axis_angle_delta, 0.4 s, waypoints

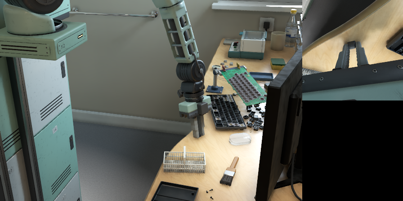R 564 244 14, 17 -12 -98, 55 84 0, 16. Camera 755 -949 681, -26 87 -41, 96 28 -2

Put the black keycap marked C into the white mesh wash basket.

position: 0.2 -0.4 5.1; rotation: 0.00 0.01 1.00 6.0; gripper: 1.1
